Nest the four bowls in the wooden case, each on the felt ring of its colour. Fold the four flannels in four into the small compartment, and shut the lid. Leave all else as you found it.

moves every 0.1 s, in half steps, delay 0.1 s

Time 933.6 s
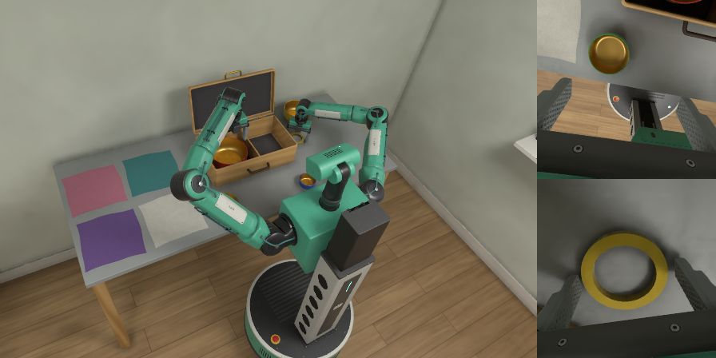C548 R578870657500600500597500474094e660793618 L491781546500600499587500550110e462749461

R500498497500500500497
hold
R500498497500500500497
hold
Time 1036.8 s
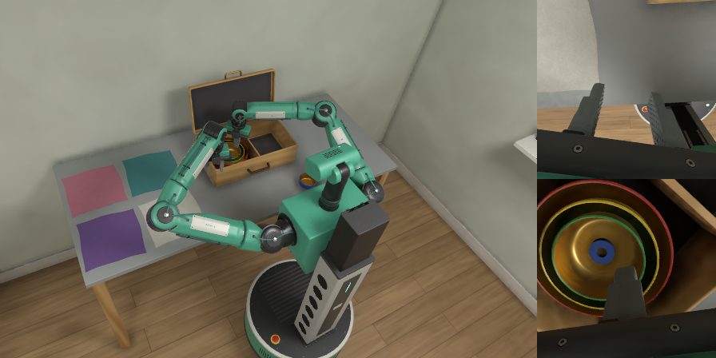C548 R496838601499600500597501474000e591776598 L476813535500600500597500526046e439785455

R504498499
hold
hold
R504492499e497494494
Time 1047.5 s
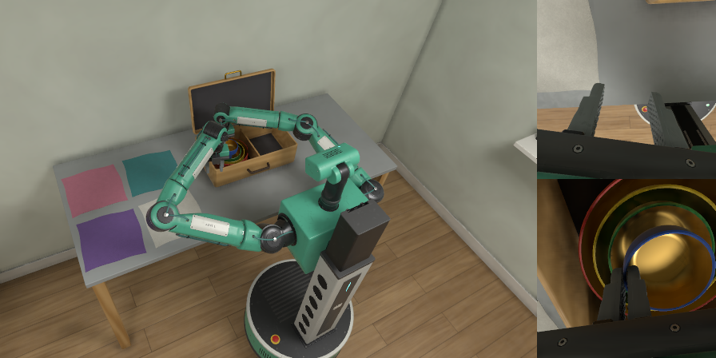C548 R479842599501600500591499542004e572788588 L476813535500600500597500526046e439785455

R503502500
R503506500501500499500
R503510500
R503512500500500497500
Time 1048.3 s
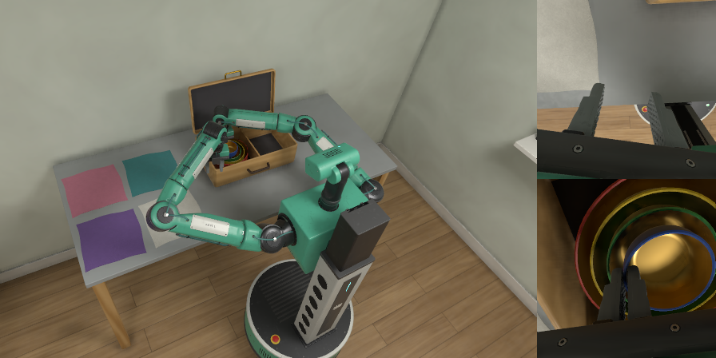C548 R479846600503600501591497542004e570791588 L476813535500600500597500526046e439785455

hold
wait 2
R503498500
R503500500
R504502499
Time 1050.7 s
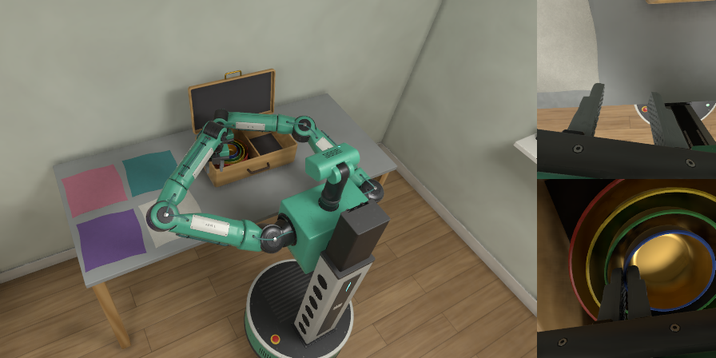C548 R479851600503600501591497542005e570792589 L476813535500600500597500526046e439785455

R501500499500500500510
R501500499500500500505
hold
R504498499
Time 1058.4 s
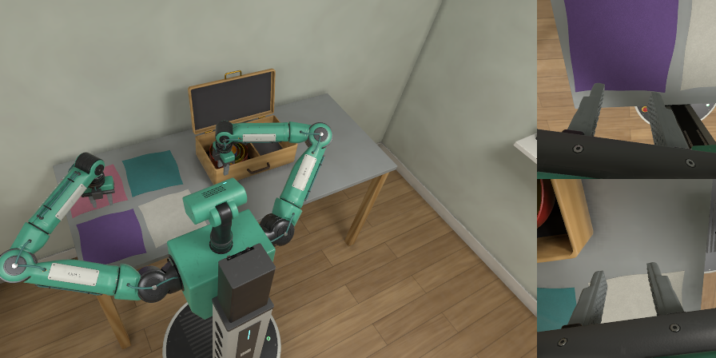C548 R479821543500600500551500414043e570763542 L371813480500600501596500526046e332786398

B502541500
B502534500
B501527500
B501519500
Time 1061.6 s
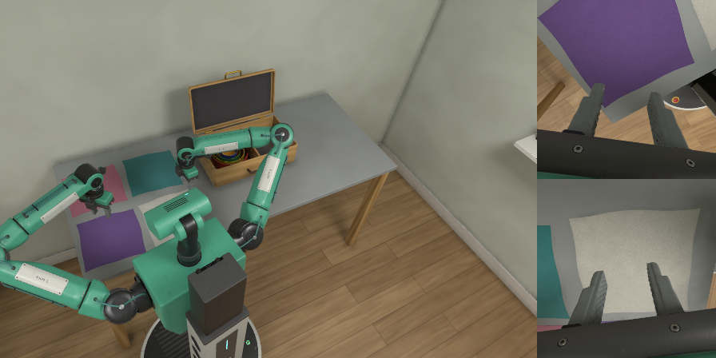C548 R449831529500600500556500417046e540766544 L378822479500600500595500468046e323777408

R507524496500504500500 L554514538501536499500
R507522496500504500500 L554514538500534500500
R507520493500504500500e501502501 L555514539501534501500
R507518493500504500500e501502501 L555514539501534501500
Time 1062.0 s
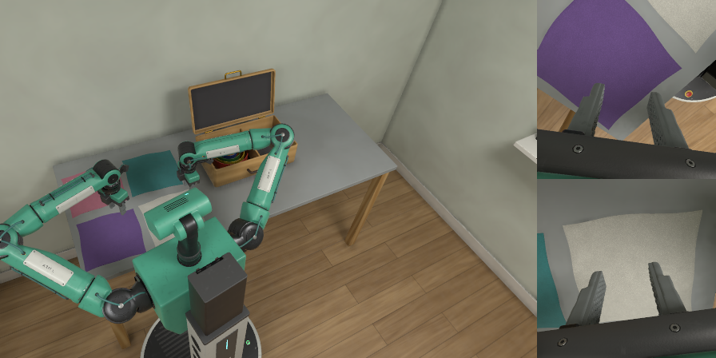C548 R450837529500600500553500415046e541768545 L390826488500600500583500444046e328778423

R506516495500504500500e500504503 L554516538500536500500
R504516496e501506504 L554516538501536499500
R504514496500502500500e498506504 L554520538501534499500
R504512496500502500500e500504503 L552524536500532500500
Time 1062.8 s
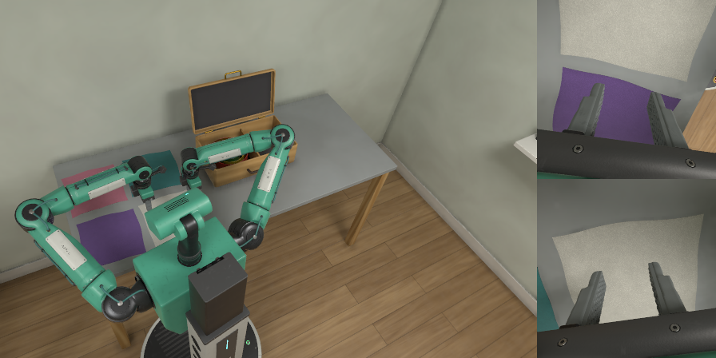C548 R452844528500600500550500413046e541769546 L411839504500600499550499414046e339783446

R502502496501502501500 L507528502
L503516500
R500498497500500500500 L501506499
hold
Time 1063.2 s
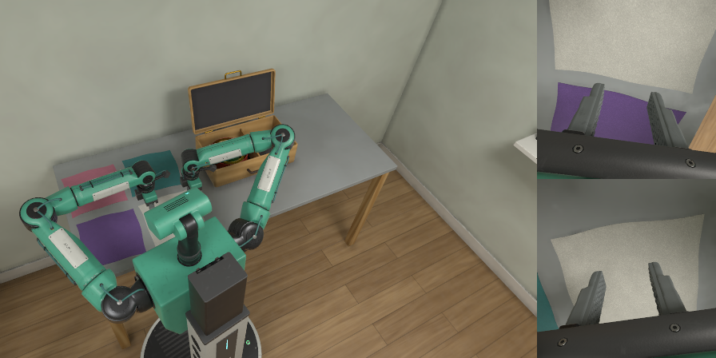C548 R453844528500600500549500413046e542770546 L412844505500600500549500413046e339786448

hold
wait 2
L499498496
R497498497
L499498496
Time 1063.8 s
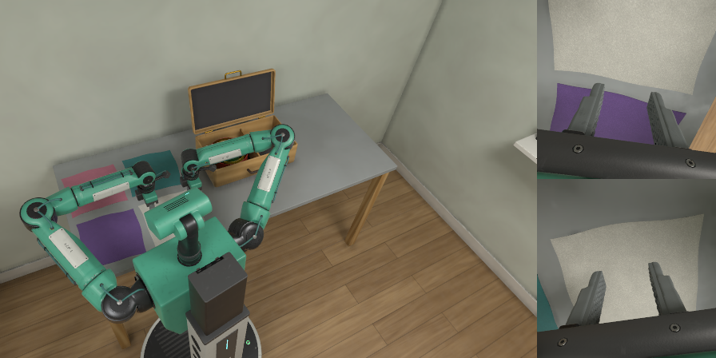C548 R452844528500600500549500413046e541769546 L412844505500600500549500413046e339786448

hold
hold
hold
R500502497 L500502497
R500508497 L499508496
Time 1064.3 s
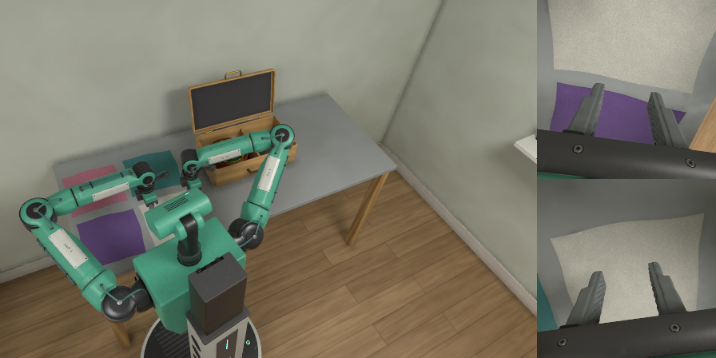C548 R452844528500600500549500413046e541770546 L412844505500600500549500413046e339786448

R503516497 L499518496
R503524497 L499526496
R504534499 L499536493
R506542497 L500542492
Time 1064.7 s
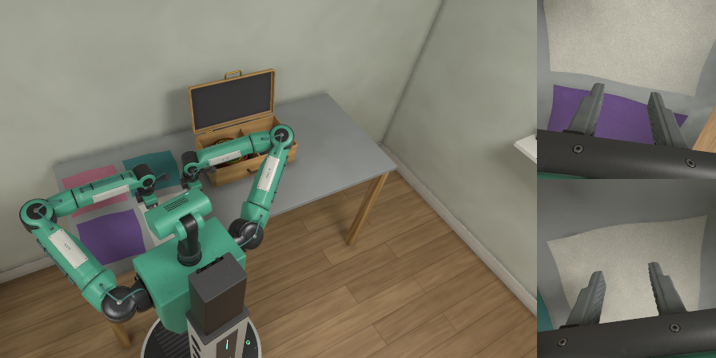C548 R453849528500600500549500413046e541772548 L412849504500600500549500413046e338789448

R506550497e493530520 L500548492e497520506
R506552497e495542524 L499552493
R503550497 L499550496
R500544497 L500546497
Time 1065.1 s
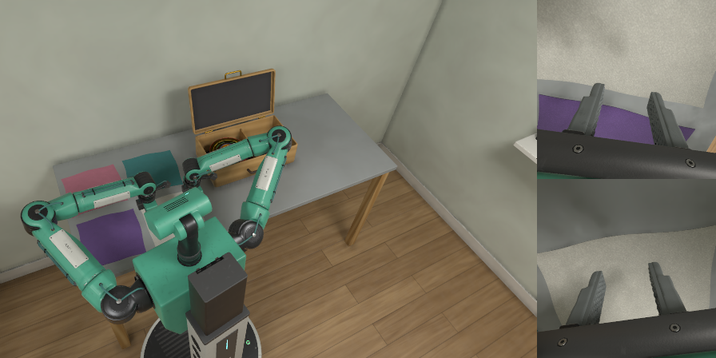C548 R454860528500600500549500413046e539779552 L412860503500600500549500413046e337794450

R500536497 L500538497
R500528497e494526514 L500528497
R499520499e498532515 L500518497
R499512499e501526513 L500510497
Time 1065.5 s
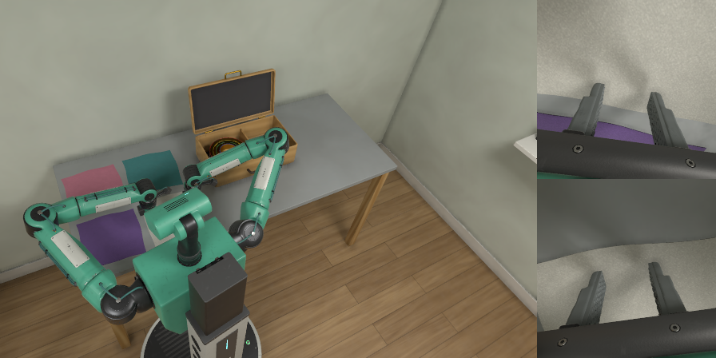C548 R454868527500600500549500413046e538784554 L412868503501600500549499413046e336798451

L500504497
hold
hold
L500500497
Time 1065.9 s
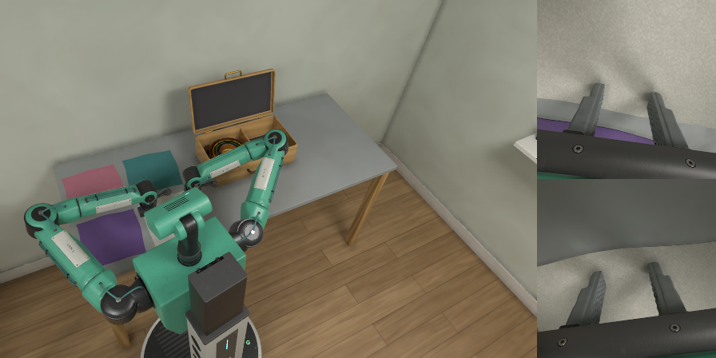C548 R454870528500600500549500413046e538786555 L412869503500600500549500413046e336798451

R500502497 L499502499
R500504497 L499504499
R500504497 L500504497
R500502497 L500504497
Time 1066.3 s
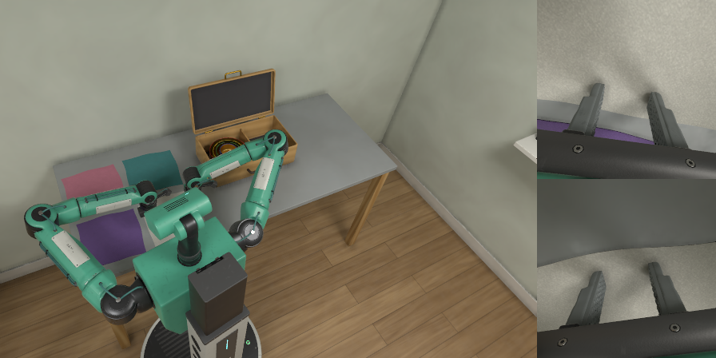C548 R454870527500600500549500413046e538786555 L411870503500600500549500413046e336799451

R500502497 L500504497
R499504499 L500504497
R500504500 L500506497
hold
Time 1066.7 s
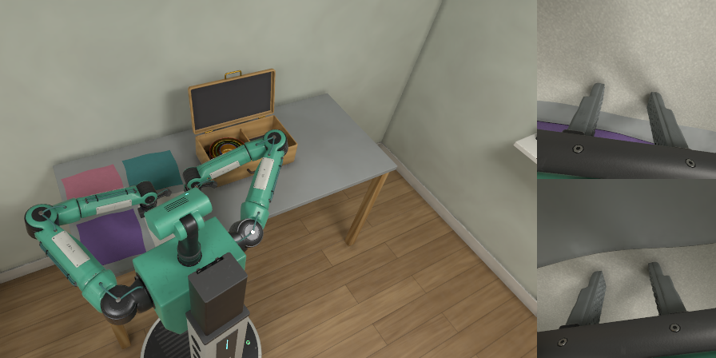C548 R454871527501600500549500413046e537786555 L412871503500600500549500413046e336799451

hold
L500504497
hold
L500504497500500500500
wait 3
R500504497500500500500
R500502497
R500502497499500501500
hold
R501504499500500500500
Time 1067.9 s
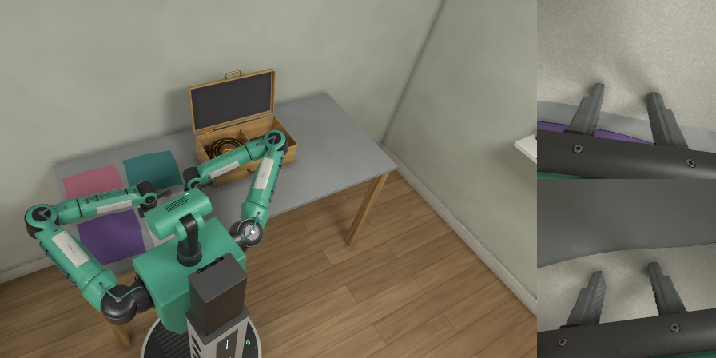C548 R454871527500600499549499413046e538787555 L412871503500600500549500413046e336799451

hold
hold
R500504497500500500495 L500504497500500500495
hold
hold
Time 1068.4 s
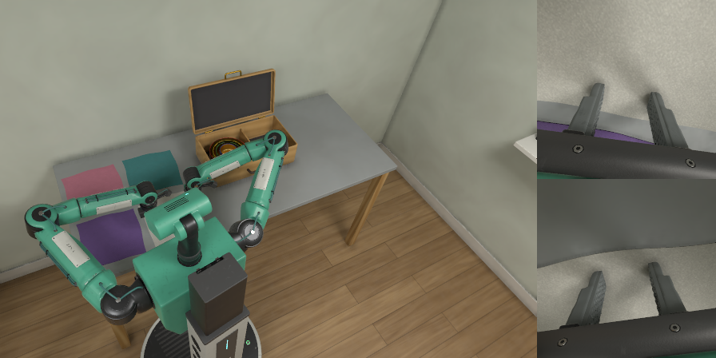C548 R454871527501600499549499413041e538787556 L412871503500600500549500413041e336799451

hold
R500502500500500500495 L499504499500500500495
hold
R499504499500500500496 L500504497500500500495
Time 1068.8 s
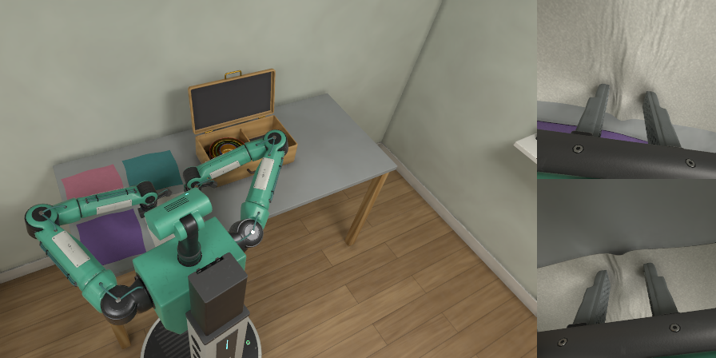C548 R454871527501600499549499413036e538787556 L412871503500600500549500413036e337799451

hold
R500504497500500500495 L499504499500500500496
hold
R501504499500500500495 L500504497500500500495
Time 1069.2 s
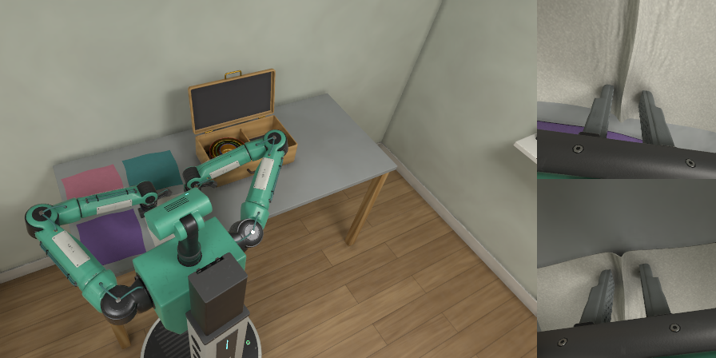C548 R454871527501600499549499413028e537787556 L412871503500600500549500413027e337799451

hold
R500502500500500500495 L499504499500500500495
hold
R500504497500500500495 L500504497500500500495
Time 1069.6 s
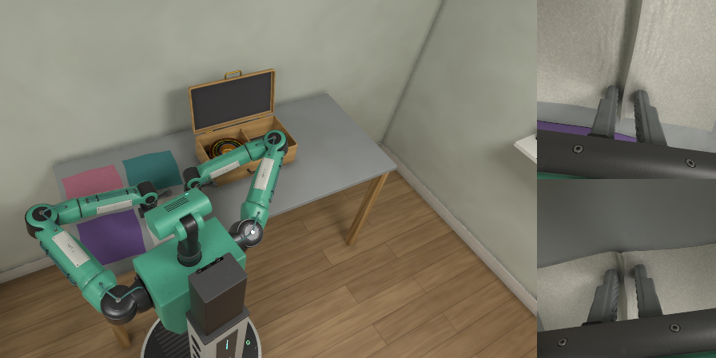C548 R454871527501600499550499413018e537787556 L412871503500600500549500413018e337799451

hold
R500504497500500500496 L499504499501500499496
hold
R500504500500502500497 L500504497500500500497
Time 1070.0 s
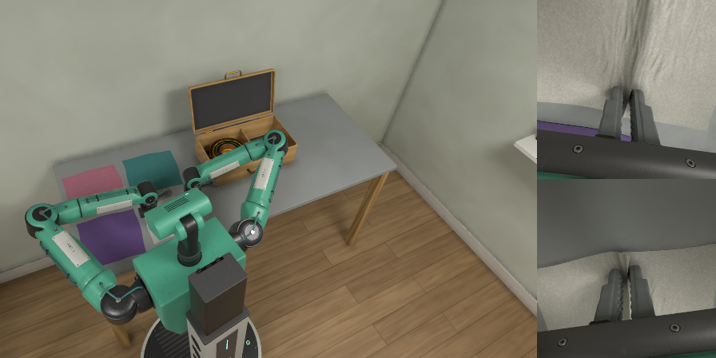C548 R454871527501600499550499413009e537787556 L412871503500600500549500413009e336799451

hold
L500504497
R500502497
hold
R500504497
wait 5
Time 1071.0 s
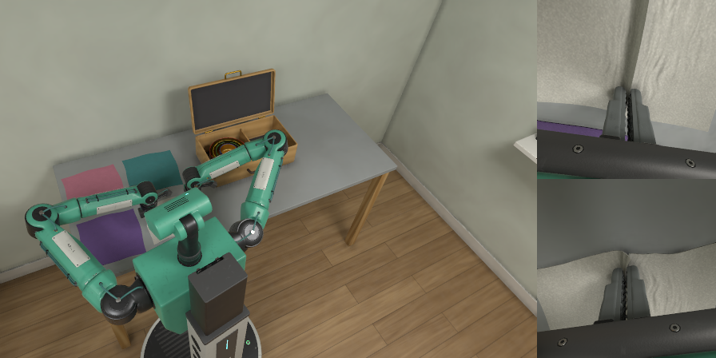C548 R454871527501600499549499413003e537787556 L412871503500600500549500413004e337799451

hold
L500506497
hold
L500504497
hold
hold
hold
R500502497
hold
R501504499
hold
hold
hold
hold
hold
hold
hold
hold
hold
L500506497
hold
L500504497
hold
hold
hold
hold
hold
hold
hold
hold
hold
hold
hold
L500506497
hold
L500504497
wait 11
R500498497 L500500497
R500494497 L500496497
R500484497 L500486497500500500495
R502472496 L500474497
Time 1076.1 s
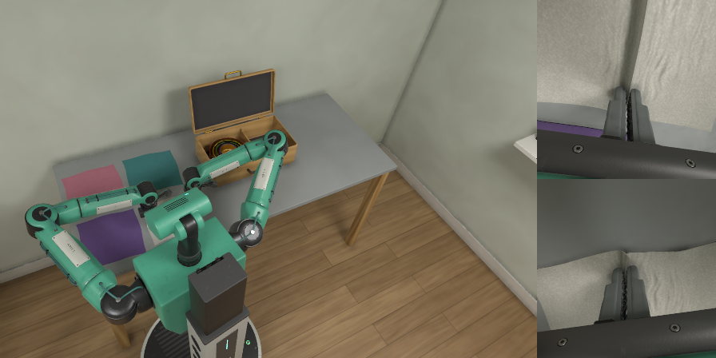C548 R454870527501600499549499413003e538786555 L412870503500600500549500413003e337799451

R503464494 L500462494
R503458494 L502454493
R503450492 L503450492
R505448490e510478488 L505448487
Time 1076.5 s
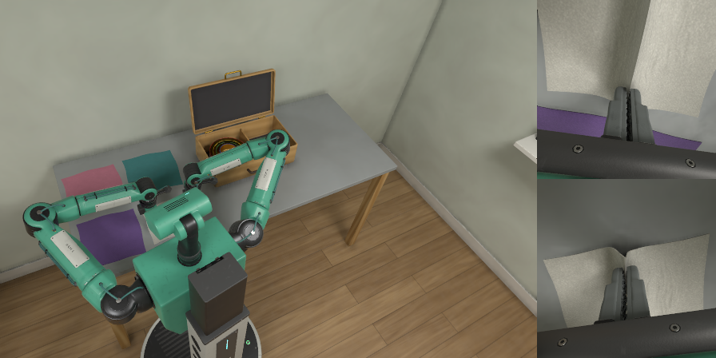C548 R455862527501600499549499413003e541784553 L412862502500600500549500413002e337794450

R506448489e512476486 L505446487
R508448488 L505446487
R506450489 L505450487e502476490
R505454490 L505456490499500499500e500476489
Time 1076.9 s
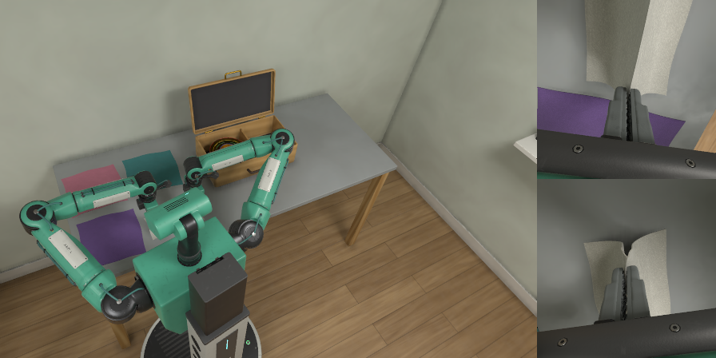C548 R456850525500600499549499413003e544779550 L413850500500600500549500413002e337788447

R505462490 L503464492
R503470492 L502470493
R503480494 L500478494
R502488496 L499486496
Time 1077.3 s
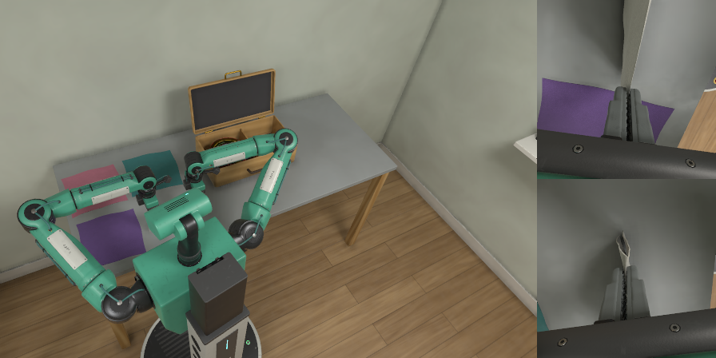C548 R457843523500600499549499413003e545777549 L414844499500600499549499413002e338785446

R500494497
hold
hold
hold
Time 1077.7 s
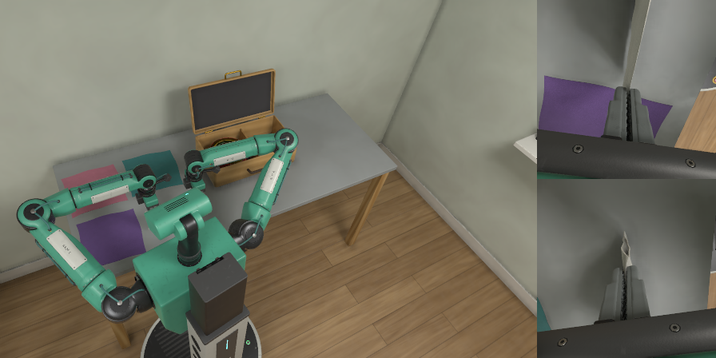C548 R457842523500600499549499413003e545777549 L414842499500600500549499413002e338784446

hold
hold
hold
hold
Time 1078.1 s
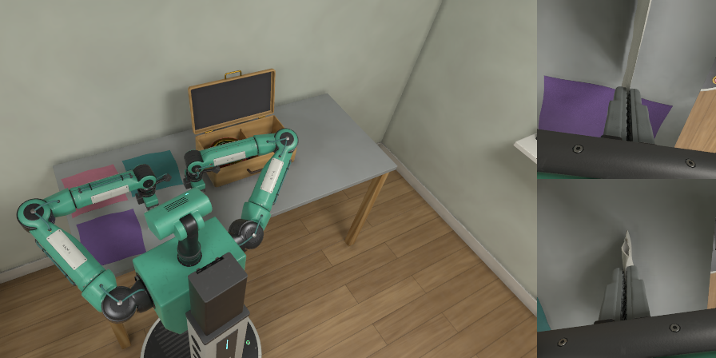C548 R457842523500600499549499413003e545777549 L414842499500600500549499413002e338784446

hold
hold
hold
hold
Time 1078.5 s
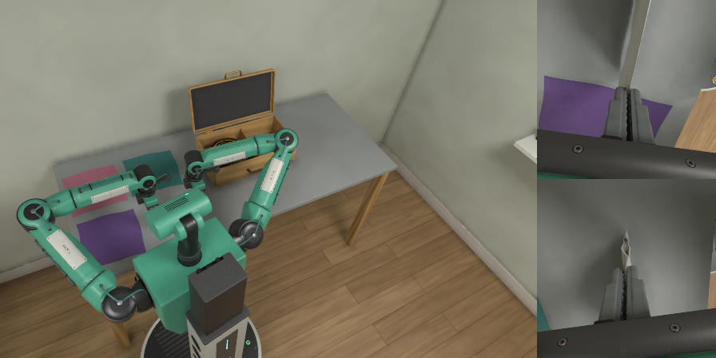C548 R457842523500600499549499413003e545777549 L414842499500600500549499413002e338784446

R500500500 L499500499
R497502503 L497502503
R494504508 L494506508
R490508512 L490508512
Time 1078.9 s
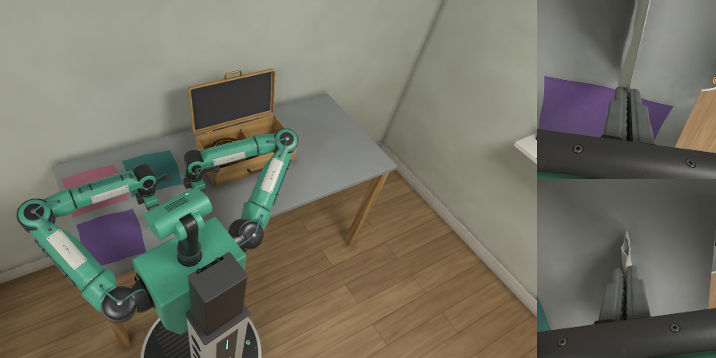C548 R456843524500600499549499413003e545778549 L414842499500600499549499413002e338785446

R486512518 L486512518
R485514522 L485514522
R483518523e484502506 L485518522
R485520522 L485522522
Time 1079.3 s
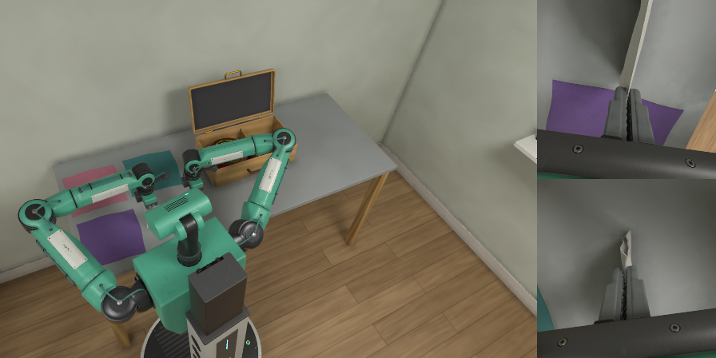C548 R453846529501600499549498413003e542779551 L411846504500600499549499413002e338788448

R485522522 L485524522
R485524522 L486524521
R486526521 L488526522e501510507
R486524521 L488526522e502512509
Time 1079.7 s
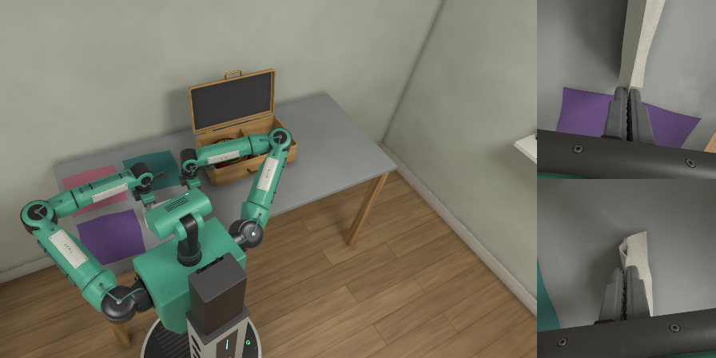C548 R450851534501600499549498413003e539781553 L408851509500600499549499413002e338791450

R486522521 L486524521
R486524521 L485524522
R485524522 L485524522
R485524522 L486526521
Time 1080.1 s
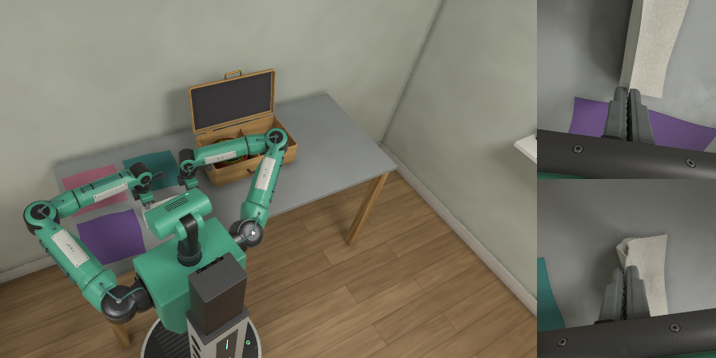C548 R447857539501600499549499413003e536783554 L405857515500600499549499413002e338795451

R486524521 L486526521
R485524519 L486524521
R485524522e480506508 L486524521
R485522522 L485524522
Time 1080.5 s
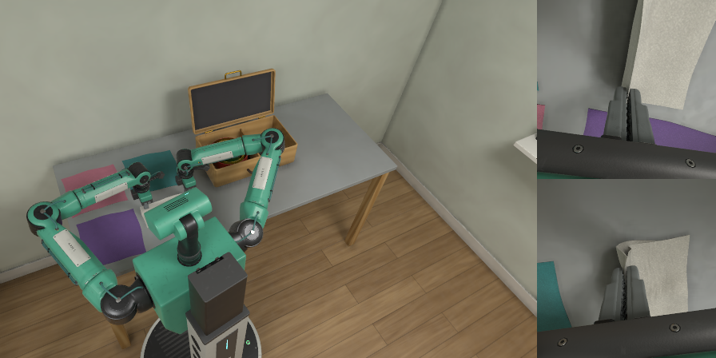C548 R444863545501600499549499413003e533785556 L402863520500600499549499413002e338799453

R485520522 L485522522501500501500
R485518522 L486518521
R488514519 L488512519
R491510514 L489510515
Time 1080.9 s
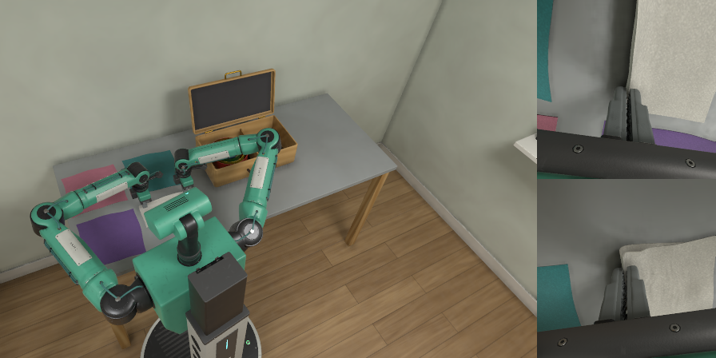C548 R441868550501600499549499413003e529787558 L399868525500600499549500413002e339802455

R494504508 L493506510
R496502504 L497502506
L499500501
hold
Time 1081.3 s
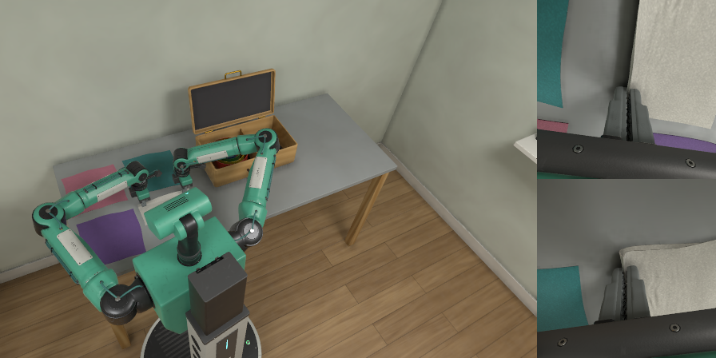C548 R440870552501600499549499413003e528788558 L397869528500600500549500413002e340803456

hold
R497496500500500500509 L499498499501500499510
R496496504500500500519 L497496503500500500520
R495494507 L495494507500500500500
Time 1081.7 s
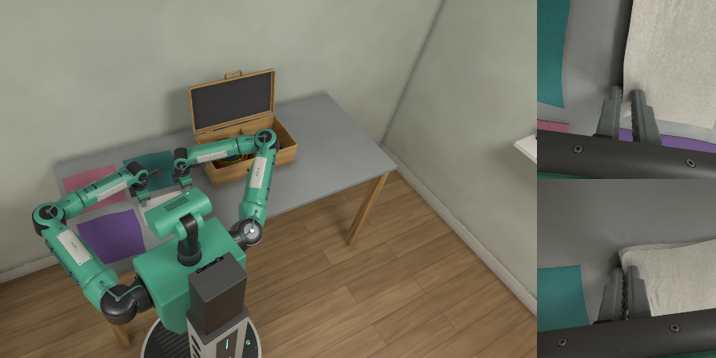C548 R439869553501600499549499413022e528788558 L397869528500600500549500413022e340804456

R495492507500500500510 L495492507500500500510e504492502
R494490508 L494490508
R493488510500500500508 L493488510501500501508
R491486511 L491486511
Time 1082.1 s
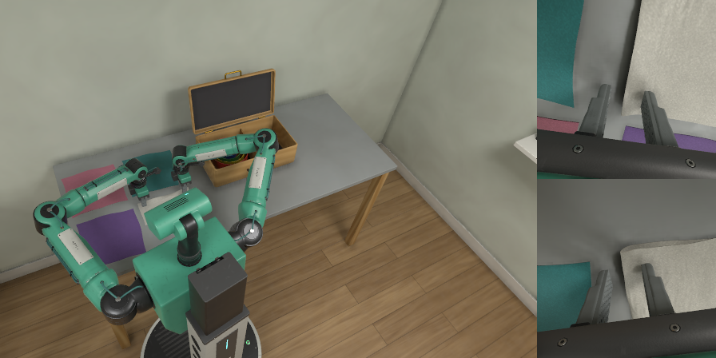C548 R438868555501600499549498413040e527788558 L396867531500600500549500413040e341802457

R491482511500500500504 L491482511500500500504
R494472508e494486497 L494472508
R497466506 L494466505
R499470501 L496470501
